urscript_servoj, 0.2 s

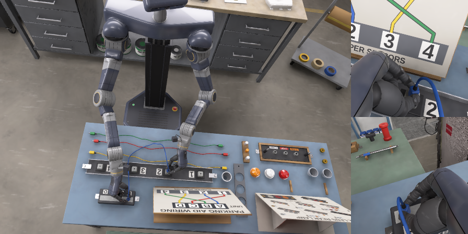R joints 6 58 -46 33 28 -28 70, 790 -77 55, 38 61 -70, 85 -52 1, 2, tips 17 34 124, 16 58 125, 7 45 63, -10 43 56, -22 42 51. L joints 40 32 -62 85 14 -46 77, 630 123 54, 38 -60 -70, -85 -53 -1, 1, tips 16 -36 124, 17 -59 126, 7 -45 63, -10 -43 56, -22 -41 51. Torso joints 555. Base. Camera 974 30 1348, -45 8 -89, -5 99 11
servoj([0.1076, 1.0206, -0.7942, 0.5765, 0.4942, -0.4815, 1.2287]) # right
rq_move(250) # right
set_thumb([0.017, 0.034, 0.124]) # right
set_index([0.016, 0.058, 0.125]) # right
set_middle([0.007, 0.045, 0.063]) # right
set_ring([-0.010, 0.043, 0.056]) # right
set_little([-0.022, 0.042, 0.051]) # right
servoj([0.6960, 0.5620, -1.0851, 1.4900, 0.2371, -0.8005, 1.3379]) # left
rq_move(252) # left
set_thumb([0.016, -0.036, 0.124]) # left
set_index([0.017, -0.059, 0.126]) # left
set_middle([0.007, -0.045, 0.063]) # left
set_ring([-0.010, -0.043, 0.056]) # left
set_little([-0.022, -0.041, 0.051]) # left
set_torso([0.555])
set_base([0.000, 0.000, 0.0000])

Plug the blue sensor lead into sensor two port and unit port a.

servoj([0.1064, 1.0282, -0.7916, 0.5805, 0.4948, -0.5042, 1.2269]) # right
rq_move(255) # right
set_thumb([0.018, 0.065, 0.110]) # right
set_index([0.022, 0.027, 0.109]) # right
set_little([-0.022, 0.042, 0.052]) # right
servoj([0.6892, 0.5745, -1.0790, 1.4947, 0.2506, -0.8276, 1.3360]) # left
rq_move(255) # left
set_thumb([0.019, -0.065, 0.110]) # left
set_index([0.022, -0.026, 0.110]) # left
set_ring([-0.010, -0.043, 0.057]) # left
set_little([-0.022, -0.042, 0.052]) # left
set_base([0.000, 0.000, -0.0001])
